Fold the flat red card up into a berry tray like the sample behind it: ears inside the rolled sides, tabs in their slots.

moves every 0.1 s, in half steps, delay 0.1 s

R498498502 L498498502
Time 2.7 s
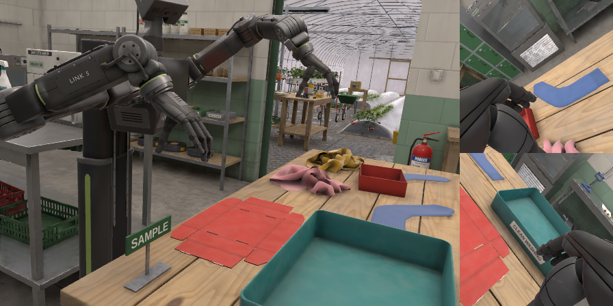C514 R479546429500600500597500475081t513490603i518589604m503590605r489590602l476588586e390535443 L564519525500600500403500525081t513510603i518411604m503410605r489410602l476412586e515472603

R498492502 L498494502
R498480502e502482500 L498480502e500482498
R498460502e502462500 L498460504e500464498
R498442504e502446498 L498442504e500448498
R498432504e504440498 L498434504e500444498
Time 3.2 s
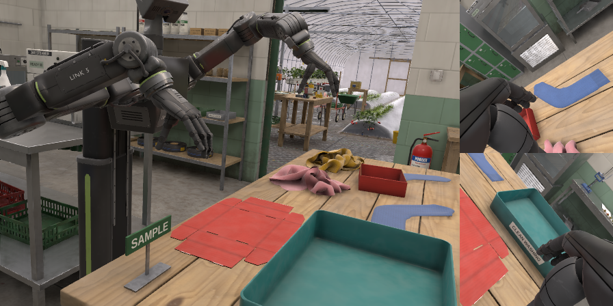C514 R479542428500600500597500475081t513490603i518589604m503590605r489590602l476588586e390531443 L564515525500600500403500525081t513510603i518411604m503410605r489410602l476412586e515468603

R498432504e504440498 L498434504e500444498
R498440502e502442498 L498440502e500444498
R498454502e496446502 L498454502e502448498
Re496462502 L498472502e502464498
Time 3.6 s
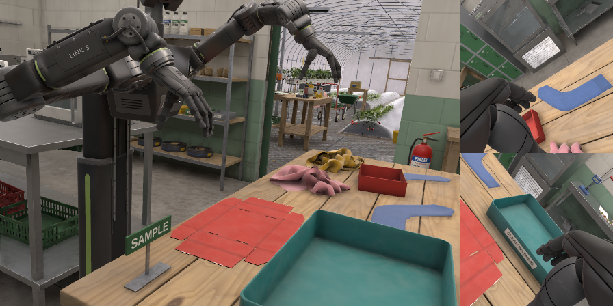C514 R479531429500600500597500475081t513490603i518589604m503590605r489590602l476588586e391522442 L564504525500600500403500525081t513510603i518411604m503410605r489410602l476412586e515459603

hold
hold
hold
hold
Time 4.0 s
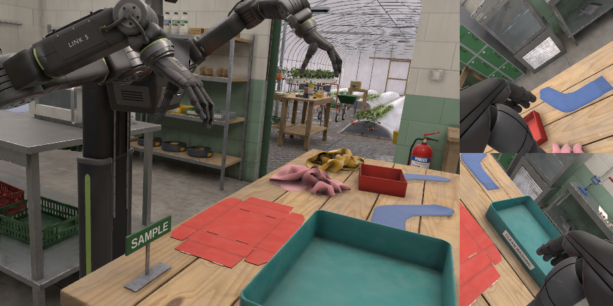C514 R479530429500600500597500475081t513490603i518589604m503590605r489590602l476588586e390519443 L564503525500600500403500525081t513510603i518411604m503410605r489410602l476412586e515456603

B498497494
B494489480
B489480461
B485472446
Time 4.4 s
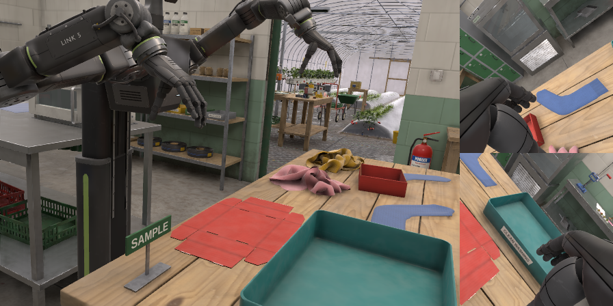C514 R469529424499600500595501470081t513490603i518589604m503590605r489590602l476588586e380519442 L560503516499600500405500530081t513510603i518411604m503410605r489410602l476412586e514456595

B482468439
B482469442
B486475453
B492485470
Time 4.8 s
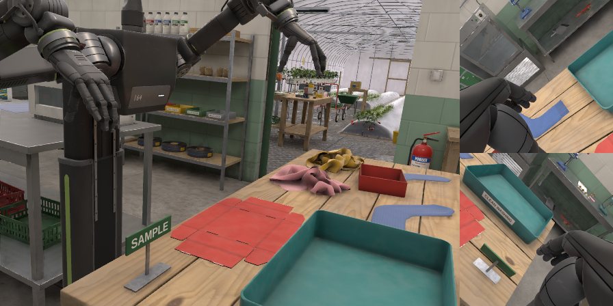C514 R434531406500600501589500455081t513490603i518589604m503590605r489590602l476588586e351519441 L538503482501600501411500545081t513510603i518411604m503410605r489410602l476412586e508456570

hold
hold
hold
hold
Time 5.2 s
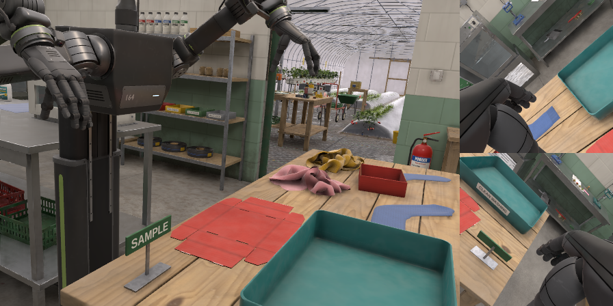C514 R432530407499600500589501454081t513490603i518589604m503590605r489590602l476588586e348519441 L538504481499600500411500547081t513510603i518411604m503410605r489410602l476412586e508456568

hold
hold
hold
hold
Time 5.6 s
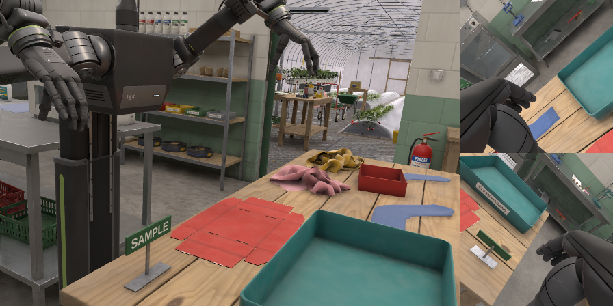C514 R430530406500600501588500453081t513490603i518589604m503590605r489590602l476588586e348519441 L536503480500600500412500547081t513510603i518411604m503410605r489410602l476412586e507456567

hold
hold
hold
hold
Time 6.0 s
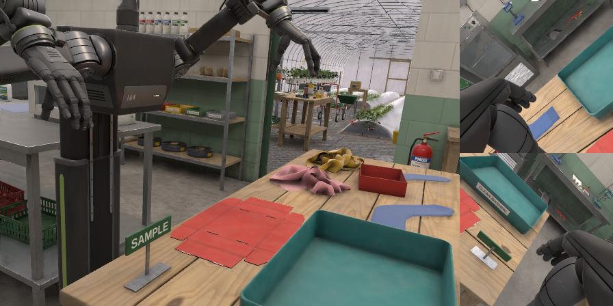C514 R431530406500600500588500453081t513490603i518589604m503590605r489590602l476588586e348519441 L537503480500600500412500547081t513510603i518411604m503410605r489410602l476412586e507456567

Lt509494502i500496498m500498500
Lt536473499i502487494m500491498r500496499l500499499
Lt550447486i503476485m500481495r499490496l497497498
Lt539428469i504474481m500471488r497477487l494490493
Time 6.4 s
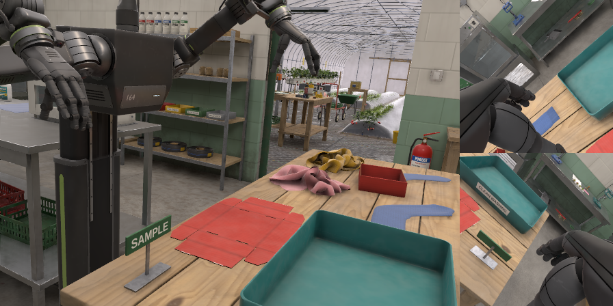C514 R431530406500600500588500453081t513490603i518589604m503590605r489590602l476588586e348519441 L537503480500600500412500547075t546488603i519400599m503401604r489406601l476413586e507456567

Lt503426460i503480483m500473486r496474483l491485487
Lt487450471m500484490r497481486l493488489
Lt484475484i501496496m500492493r499493494
Lt491494497i499503503m500500499r500499499
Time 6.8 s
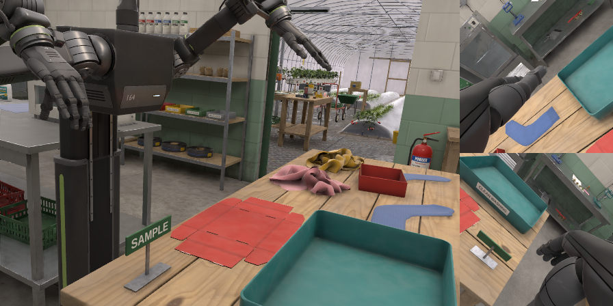C514 R431530406500600500588500453081t513490603i518589604m503590605r489590602l476588586e348519441 L537503480500600500412500547026t553417564i522382584m503375590r486381585l468400575e507456567

Lt496507506i493527519m500524512r500513509l499501500
Lt492520510i491555523m500567510r502550516l502526512
Lt484531509i495568515m502583479r505579493l510558503
Lt474538499i499553503m502562462r506569465l513564478
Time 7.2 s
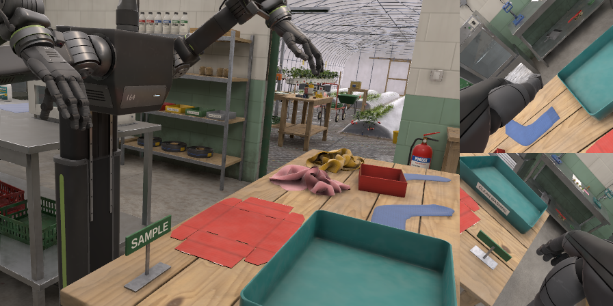C514 R431530406500600500588500453081t513490603i518589604m503590605r489590602l476588586e348519441 L537503480500600500412500547000t541432574i513430608m503438600r487430600l472426588e507456567

Lt477530494r504537456l509541463
Ll505513472
Lt494507497i500504499m500501495l503501490
Lt499501498m500500496r500500497l501500496
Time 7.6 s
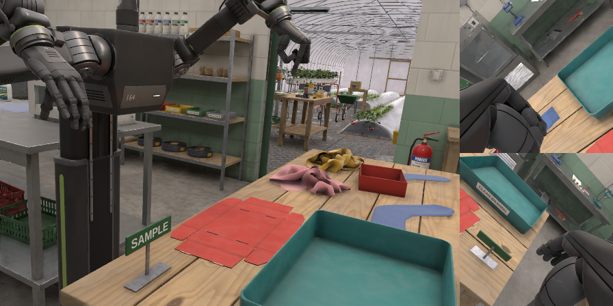C514 R431530406500600500588500453081t513490603i518589604m503590605r489590602l476588586e348519441 L537503480500600500412500547000t519461569i514458605m505464565r491466557l481468553e507456567

Rm500497500 Lt499501499
Ri498500500m500480498r500487501l500496502 Lt499502499
Ri496500500m501457483r500463494l502476506
Ri495500500m502453463r502447471l505451493 Lt499501500
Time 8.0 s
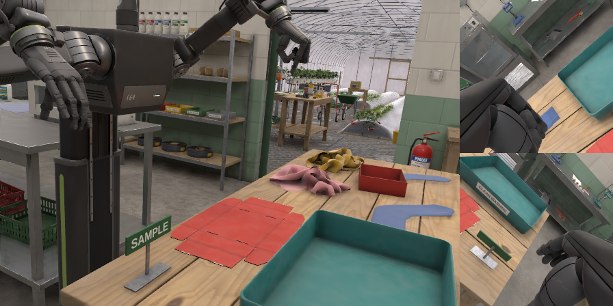C514 R431530406500600500588500453076t513490603i516589604m504568602r489575603l477581589e348519441 L537503480500600500412500547000t519463567i514460605m505464562r492466556l481468550e507456567

Rm501469463r502458456l506450469
Rr502482463l504470462
Rm500497492r501496482l501493471
Rm500499495r500500496l500500488
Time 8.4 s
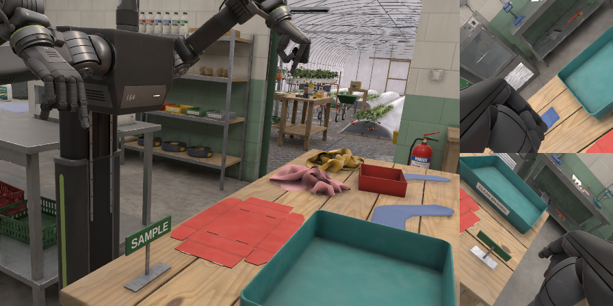C514 R431530406500600500588500453060t513489603i513587604m505537566r491534560l482532555e348519441 L537503480500600500412500547000t518463567i514460605m505464562r492466556l481468550e507456567

Rr500500496l501500496
R500500504l500500498
R504504506l500500499
R511510507502498498500e504510498
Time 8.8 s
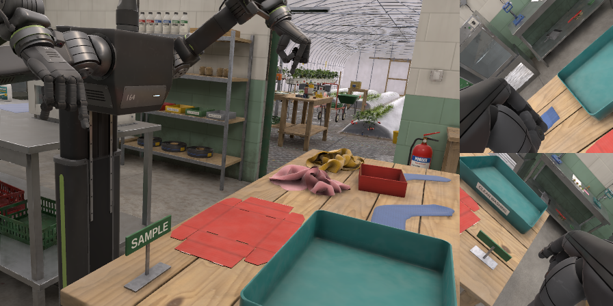C514 R431530407500600500588500453060t513489603i513587604m505537562r492534556l482533551e348519441 L537503480500600500412500547000t518463567i514460605m505464562r492466556l481468550e507456567

R517518509506498496500e510518495
R525526512508496495500e519526490
R535534515510496493500e521530490
R546538521510494493500e525536488
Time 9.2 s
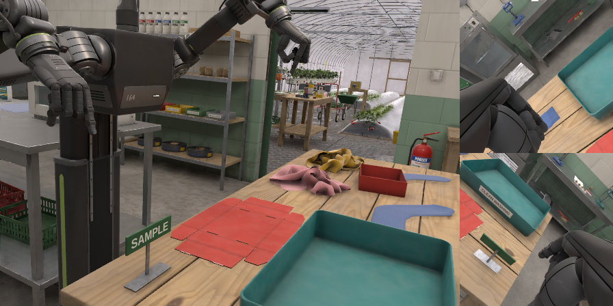C514 R435534408502600504589500455060t513489603i513587604m505537562r492534556l482532550e350523440 L537503480500600500412500547000t518463567i514460605m505464562r492466556l481468550e507456567

R556544528511490491500e533540485
R567546535511488491500e539546483
R578548544513486491500e545546480
R586548553513484491500e554544478
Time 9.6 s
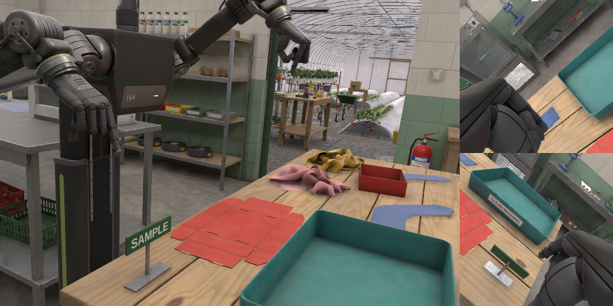C514 R445542413506599511592499460060t513489603i513587604m505537562r492534556l482532550e356529437 L537503480500600500412500547000t518463567i514460605m505464562r492466556l481468550e507456567

R595546563511480489500e564540475
R600542570509478489500e568540475
R605536580507474489500e574534472
R605532588505472492500e580528470
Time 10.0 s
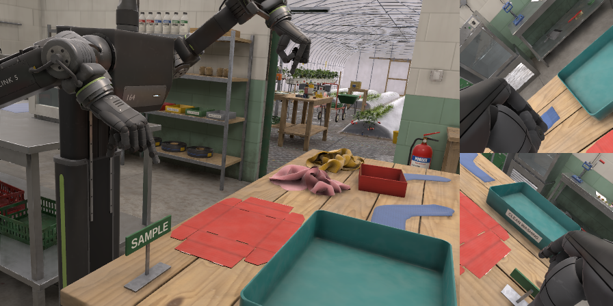C514 R461549423509598517596497471060t513489603i513587604m505537562r492534556l482532550e366535433 L537503480500600500412500547000t518463567i514460605m505464562r492466556l481468550e507456567

R602526594504470494500e584520469
R596524597500470494500e586512471
R588520597498470496500e584502471
R580518596494470496500e582492472
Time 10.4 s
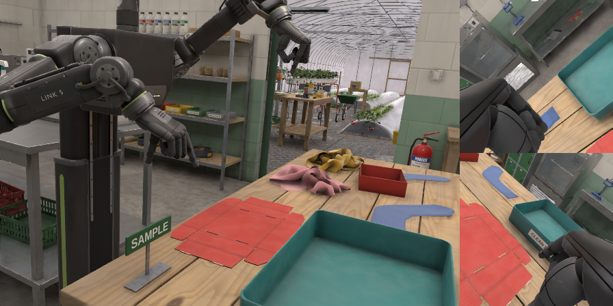C514 R477554438508598520599495487060t513489603i513587604m505537562r492534556l482532550e380538428 L537503480500600500412500547000t518463567i514460605m505464562r492466556l481468550e507456567

R569516593492470499500e578484472
R559516586488470499500e574476474
R546518579488472501500e566470477
R537518567486476501500e561466479
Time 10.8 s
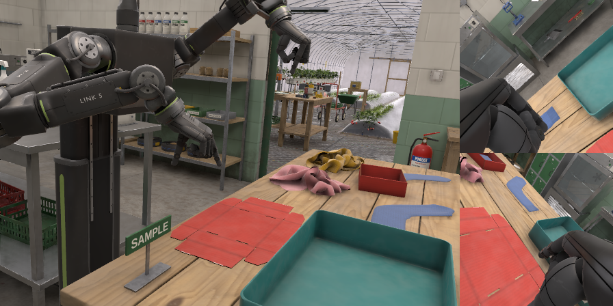C514 R487557451505599515600494503060t513489603i513587604m505537562r492534556l482532550e392534424 L537503480500600500412500547000t518463567i514460605m505464562r492466556l481468550e507456567

R527518558486478501500e553464482
R520518547484482503500e549464484
R513518537486484503500e539466487
R508516529486486503500e533468489
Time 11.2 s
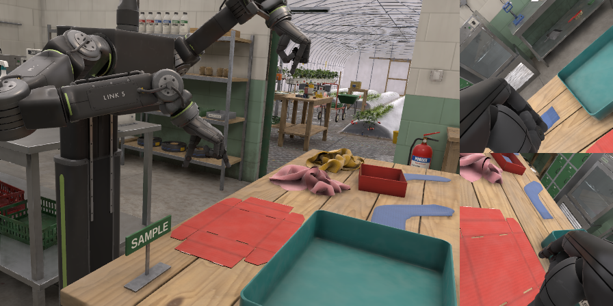C514 R491560460502600506599497516060t513489603i513587604m505537562r492534556l482532550e400529421 L537503480500600500412500547000t518463567i514460605m505464562r492466556l481468550e507456567

R506514522488488503500e525470490
R503510516490492503500e521476492
R501508510492494503500e516482495
Re510488497
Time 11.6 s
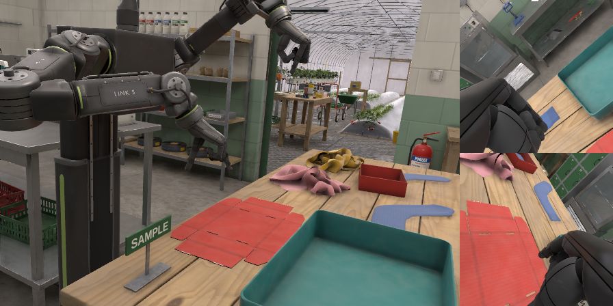C514 R492562461500600501598500520060t513489603i513587604m505537562r492534556l482532550e403524420 L537503480500600500412500547000t518463567i514460605m505464562r492466556l481468550e507456567

hold
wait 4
R498498504
R498498506
hold
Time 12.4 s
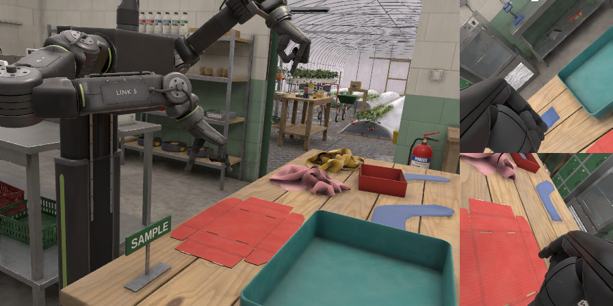C514 R492563462500600500598500521060t513489603i513587604m505537562r492534556l482532550e404523420 L537503480500600500412500547000t518463567i514460605m505464562r492466556l481468550e507456567

hold
R498498504
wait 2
R499520540500508494500t500505501i500495501 L494532498498516496500
R498542578501514490500t500509500i500490495 L488564495495530492500
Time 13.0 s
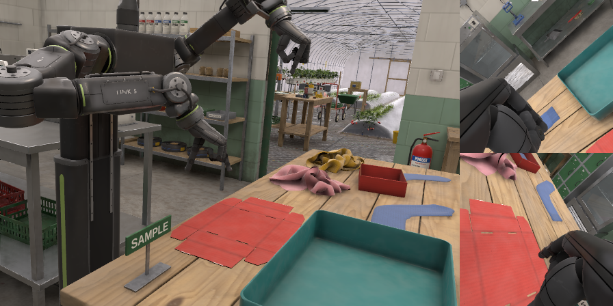C514 R492563463500600500598500520058t513490604i513586605m505537562r492534556l482532550e404524420 L537504480500600500412500548000t518463567i514460605m505464562r492466556l481468550e508456568

R496564609501520486500t500511496i500488491 L483592491491542489500
R499576610501520484500t500513489i500491488 L483600489489548489500e534540519
R497588592501518486500t500512487i500493489 L481602489489550489500e533544515
R497596570501514488500t500507491i500496494 L479602488489550491500e533548511
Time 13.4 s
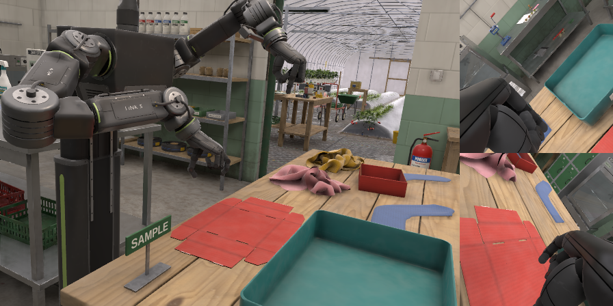C514 R492575479508600500599492510035t513507595i513571594m505537562r492534556l482532550e410537425 L535519478506600495427508568000t518463567i514460605m505464562r492466556l481468550e513462571

R498604546501512492500t500504495i501497497 L477602488487550491500e537554511
R496604532502508494500t500506500i501494499m500500499r500500499l500501499 L479602488487550491500
R496578520t500501499i500499500m501500500 L479604488485550493500
R497544512500502496500t500507499i500493499m500500499 L481602489485550493500
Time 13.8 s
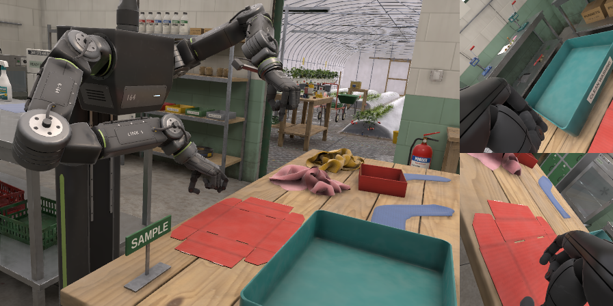C514 R491591485511599501599489504026t513512591i513566591m505537562r492534555l482533550e409547431 L532536475509599486449516584000t518463567i514460605m505464562r492466556l481468550e519471572

Rt500498499i500502500m500500501 L479604490486550495500
Rl500500501 L481604489486548495500
Rr500500501 L483606489486548495500
L483606489484548497500
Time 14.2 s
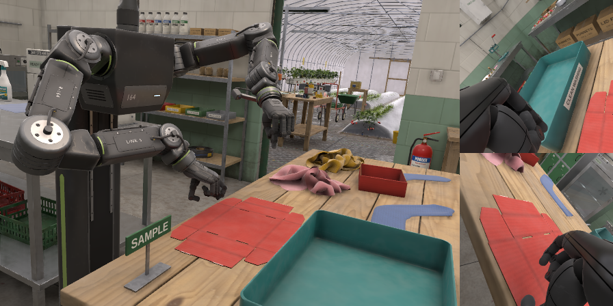C514 R491593486513599500599487504028t513511591i513567591m505537563r492534555l482533550e409548431 L529552472507597477474524593000t518463567i514460605m505464562r492466556l481468550e524485573

L485610491484550497500
L487612491484550499500
L487616493484550499500
L489618493484548501500
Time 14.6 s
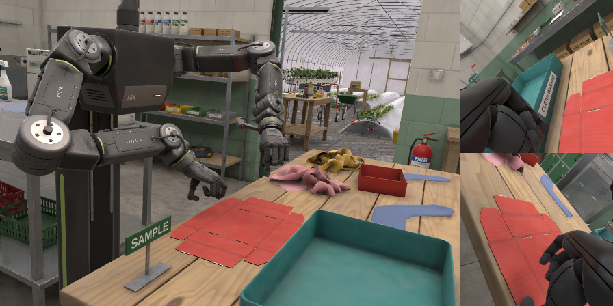C514 R491593486513599500599487504029t513511591i513568591m505537563r492534556l482533550e409548431 L527570470500595468500532595000t518463567i514460605m505464562r492466556l481468550e526498570

L490618495484548501500e486588447
L492612495486544501500e480596451
L492582499490532503500
hold
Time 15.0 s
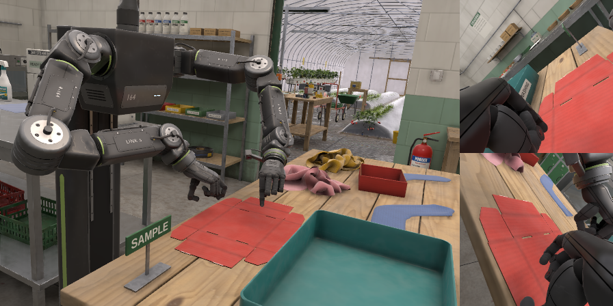C514 R492593486513599500599487504029t513511591i513568591m505537563r492534556l482533550e409548431 L526588468490592462523540589000t518463567i514460605m505464562r492466556l481468550e523512562

L496516502
hold
hold
hold
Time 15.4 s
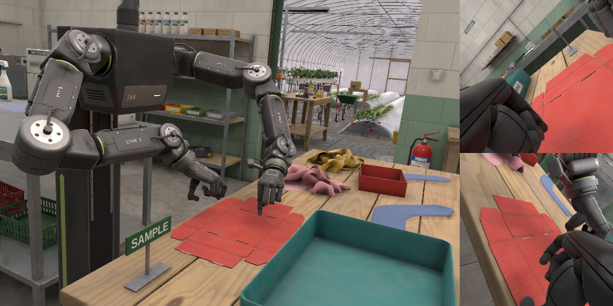C514 R491593486513599500599487504029t513511591i513568591m505537563r492534556l482533550e409548431 L525591469488591461525541588000t518463567i514460605m505464562r492466556l481468550e523514561

R498504500 L498518500
R498510500 L496534500498500498500e492540501
R498514500 L496540500e490548503
R498516500 L498532502e492542503
R498516500 L500524502e492528501
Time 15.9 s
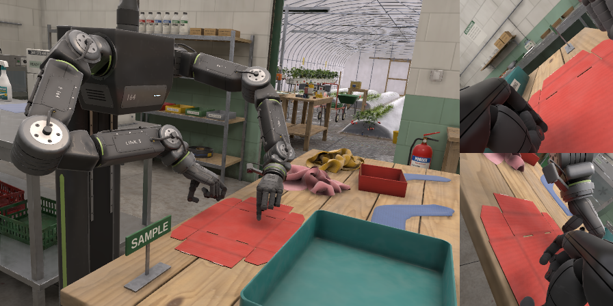C514 R491594485513599500599487504029t513511591i513568591m505537563r492534556l482533550e408549432 L525595468489591461525541588000t518463567i514460605m505464562r492466556l481468550e522520562

R496516500 L498518502e494524498
L498512502
hold
hold
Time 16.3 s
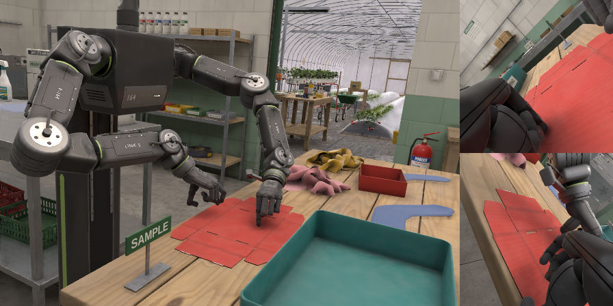C514 R491597485513599500599487504029t513511591i513568591m505537563r492534556l482533550e407550432 L525598468489591460525541588000t518463567i514460605m505464562r492466556l481468550e521523562

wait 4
R500500500
hold
hold
Li500502499
hold
hold
